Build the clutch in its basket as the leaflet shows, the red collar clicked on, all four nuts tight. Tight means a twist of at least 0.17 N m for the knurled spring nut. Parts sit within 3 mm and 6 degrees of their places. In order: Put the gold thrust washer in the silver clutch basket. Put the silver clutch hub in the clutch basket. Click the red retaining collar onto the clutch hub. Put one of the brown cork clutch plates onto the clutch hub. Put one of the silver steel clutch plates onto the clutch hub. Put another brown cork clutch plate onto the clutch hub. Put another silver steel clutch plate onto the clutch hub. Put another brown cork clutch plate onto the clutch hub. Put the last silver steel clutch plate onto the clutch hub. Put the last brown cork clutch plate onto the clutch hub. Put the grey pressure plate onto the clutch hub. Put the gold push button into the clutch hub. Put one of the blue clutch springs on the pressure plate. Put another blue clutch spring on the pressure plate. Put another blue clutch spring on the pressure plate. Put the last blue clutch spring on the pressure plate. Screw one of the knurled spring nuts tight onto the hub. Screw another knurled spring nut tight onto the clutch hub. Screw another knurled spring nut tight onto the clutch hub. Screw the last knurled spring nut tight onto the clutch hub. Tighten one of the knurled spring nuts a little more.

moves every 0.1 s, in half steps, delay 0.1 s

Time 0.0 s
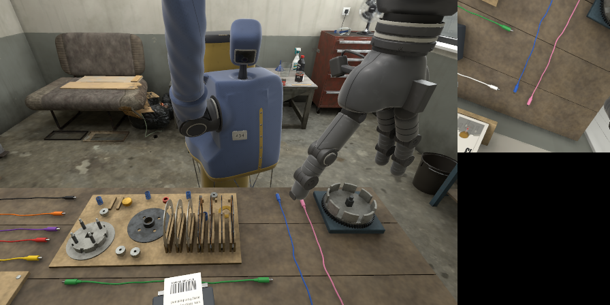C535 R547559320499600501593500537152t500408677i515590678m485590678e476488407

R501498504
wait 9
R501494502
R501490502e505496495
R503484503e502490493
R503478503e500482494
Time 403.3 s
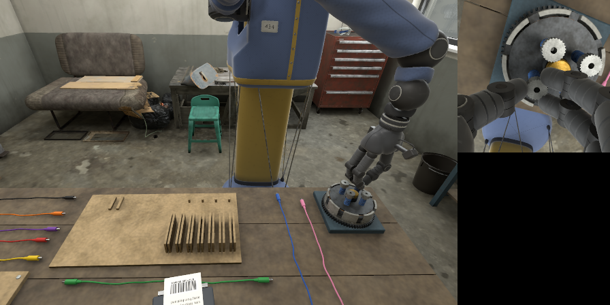C535 R601616383492600500402492481011t500483677i515516678m485516678e516474404

R498498499502606499500e476552486
R498498499502606499500
R498498499500604500500
R496498499500600500500
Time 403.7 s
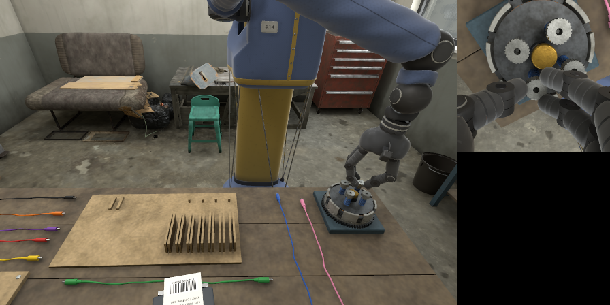C535 R600616382495600506419492558011t500482677i515515678m485516678e508485401

R496498501500598500500
R496498501500598500500e463542493
R496500501500596500500
R494500502500594500500
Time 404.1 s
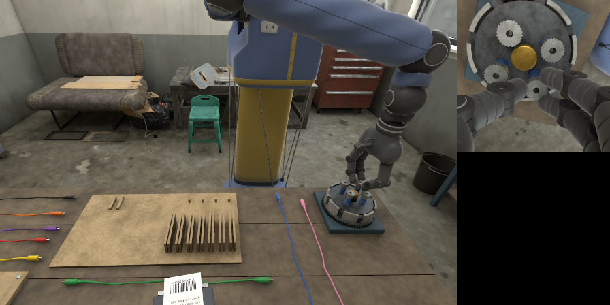C535 R600616382501600508481492598011t500482677i515515678m485516678e500495399

R495500503500596500500
R495500503499594498500
R495498503499592498500e467534501
R495500505502592499500
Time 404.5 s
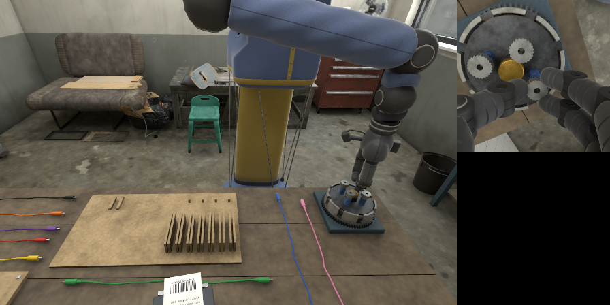C535 R599616382507600505551492585011t500483677i515516678m485517678e491504398

R497498505502590499500
R499498504500590500500
R498500507500590500500m500492497
R500500506500590500500e496524501
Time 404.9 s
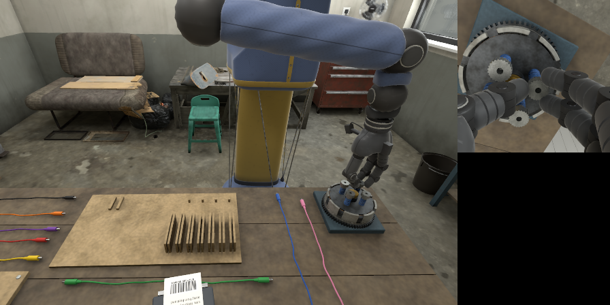C535 R599616383509600501594491532011t500484677i515517678m485517678e486512398

R500498506500588500500
R502500506500582500500
R503500505500580500500e512500499
R503498503500582500500e520472497
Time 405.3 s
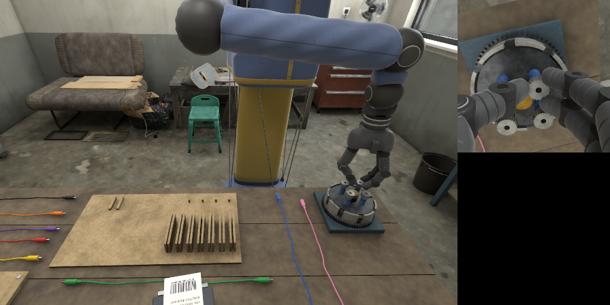C535 R599616383508600495594491467010t500484676i515517678m485517678e486516399

R503498503500580500500
R503498503500578500500
R503498503500572500500
R502498501498556501500
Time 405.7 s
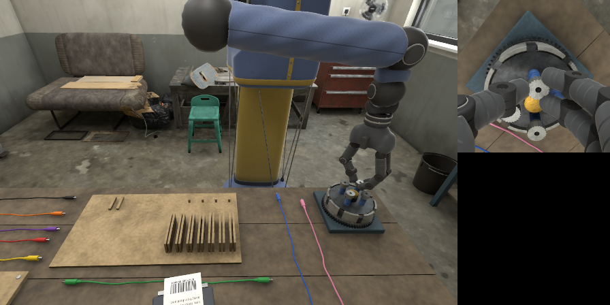C535 R599616384504600492559491420011t500484676i515517678m485517678e489515398

R502498501498530501500
hold
hold
R499494498509496502500t500504498i500496498m500495498e512476497
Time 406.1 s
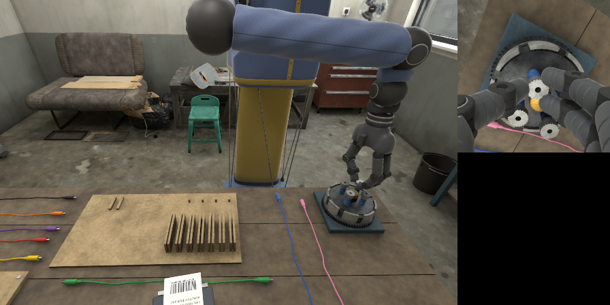C535 R599616384502600491542491409011t500484676i515517678m485517678e492516398

R501488498518490504500t500501500i500499500m500499500
R501484498511474503500t500499500i500501500m500501500
R501484498503454503500t500498500i500502500m500503500e515434500
R500488500501430502500t500497500i500503500m500504500e511426501
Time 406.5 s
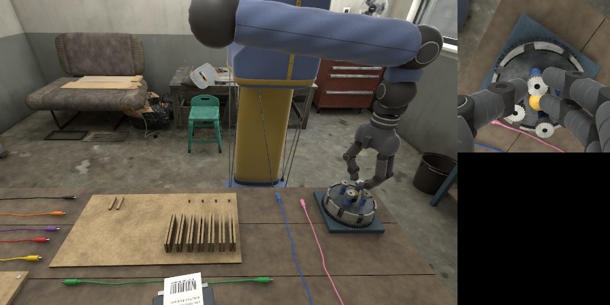C535 R599615383501600500554499416013t500483677i515518679m485517678e493512398

R502492501500412500500t500496500i500504500m500504500
R502498499500406500500t500496500i500503500
R501498496498404501500
R503498497498404501500e513466503
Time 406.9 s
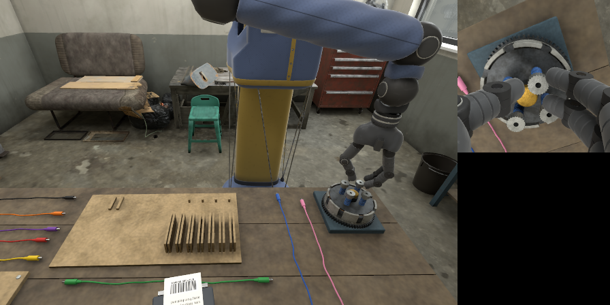C535 R599613383500600500595500467021t500478677i515522679m485521678e495501398

R504498501499404502500
R506496500499404502500
R504498501500404500500i500499500
R502496499500404500500e512466505
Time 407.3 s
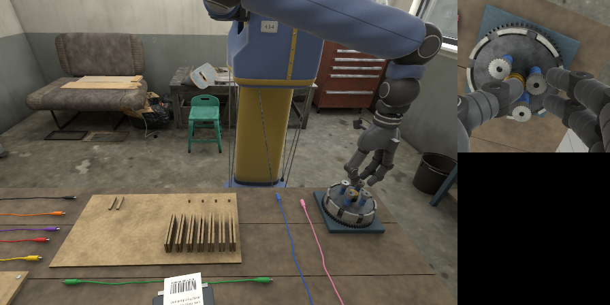C535 R599614382500600499592500540022t500477677i515522679m485521678e498493399

R504496501500404500500
R507498502498404501500
R505498503499402502500e519464507
R505496503499400502500
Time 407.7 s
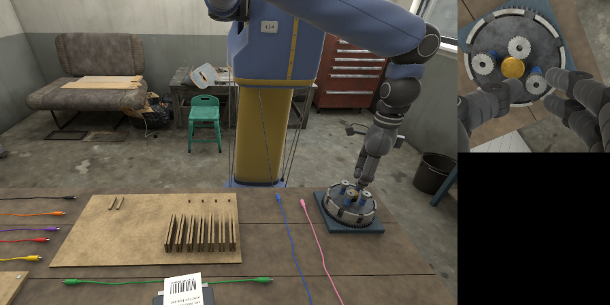C535 R600614382500600500541500591021t500477677i515521678m485521678e501485400

R505496503500400500500e521464509
R505498503500400500500
R503498503498400501500e524460512
R505498503498398501500
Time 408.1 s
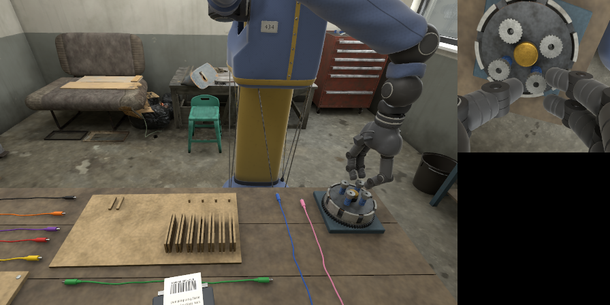C535 R600614382500600500465500594021t500477677i515521678m485521678e505476403

R505496505500400500500
R503496505500400500500
R502498506498398501500e529458517
R502498506499398502500
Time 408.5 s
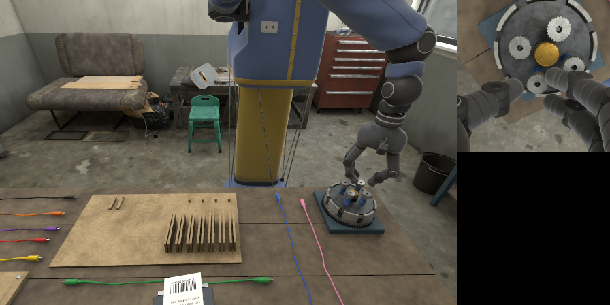C535 R601614383501600500410501543021t500477677i515521678m485521678e511467406

R502496506499398502500
R502498506500400500500
R499498502500400500500e532464520
R499498502498398501500
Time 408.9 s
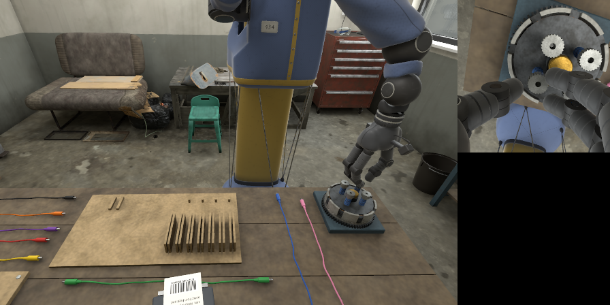C535 R600614383500600500406500467021t500477677i515521678m485521678e518457411

R499496504498396501500
R499498504501400502500e524482514
R499500502500412500500e509498504
R498506501500424500500e506504500
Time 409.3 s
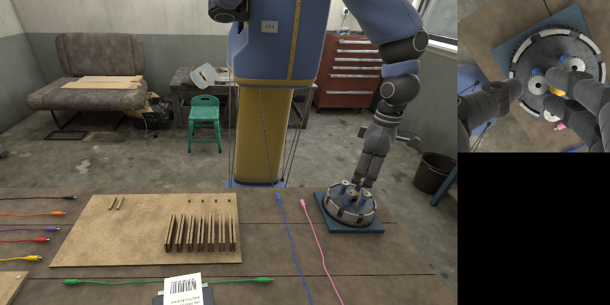C535 R600614384500600500456500410021t500477677i515521678m485521678e525449416

R498512501498444501500e500516492
R501512502498466501500e492524486
R501506502500486500500e493518489
hold
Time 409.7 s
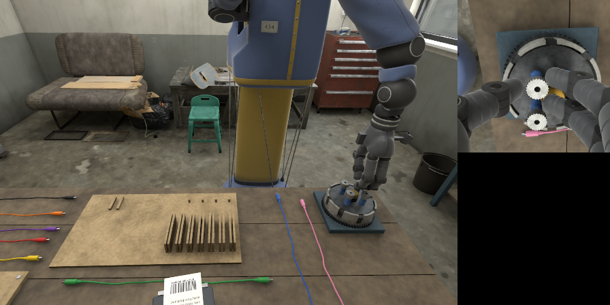C535 R599616384500600500491500400021t500477677i515521678m485521678e525451415

hold
R501498504500504500500t500503500i500496500m500498500e492514492
R501500502500510500500t500505500i500494500m500495500e481524484
R500500500500520500500t500505500i500494500e472534479
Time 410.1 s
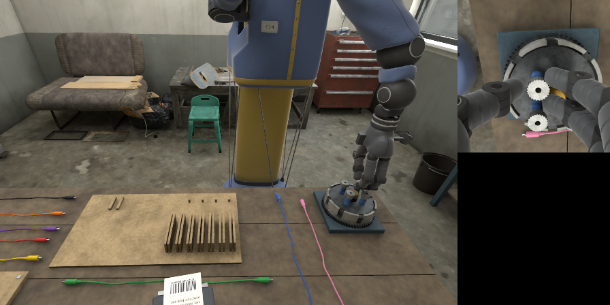C535 R599616384501600500489500401019t500479677i515520679m485521678e524452414

R501498502500530500500t500505500i500500499m500495500
R501498504500550500500t500500499m500495500
R503498503500570500500m500498500
R504498501500586500500t500504499i500494499m500499499
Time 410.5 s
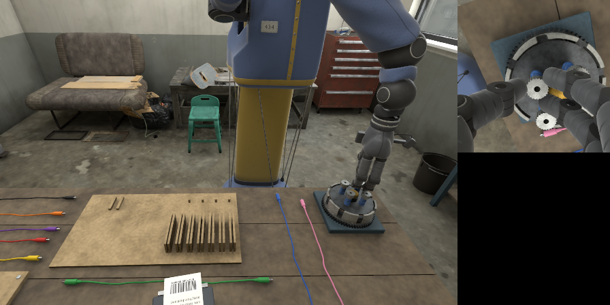C535 R599616384501600499459500409014t500481677i515519678m485516679e519457411

R504498501502596499500t500508498i500492499m500496498
R502500501502600499500t500509497i500491498m500494497
R502500499500600500500
R502498499500598500500t500508497
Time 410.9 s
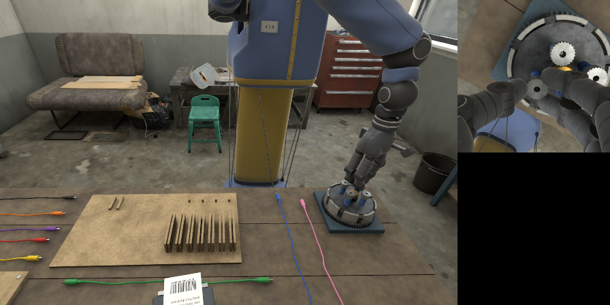C535 R600616383500600500408500460011t500482677i515517678m485516678e512467406

R502498501500598500500
R502500499500600500500e482546486
R502498499500600500500
R502498499500596500500
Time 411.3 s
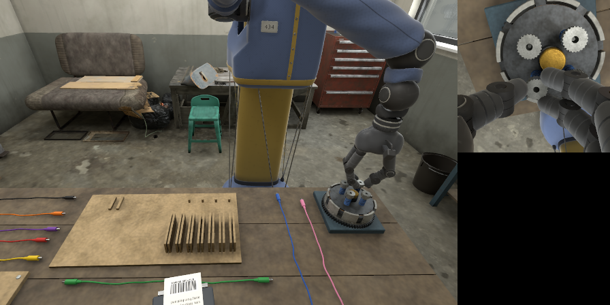C535 R600616383500600500406500534011t500482677i515516678m485515677e506476403

R502500499499590498500e490534492
R500500500499584498500e493518496
R500498500502586499500
R500500500502594499500
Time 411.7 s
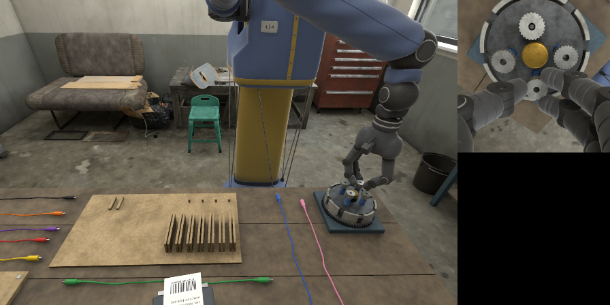C535 R600616382500600499449501586011t500482677i515516678m485515678e503483401

R498500501500598500500e488542493
R498500501500600500500
R498498501500598500500
R498500501500596500500m500496499e488540495
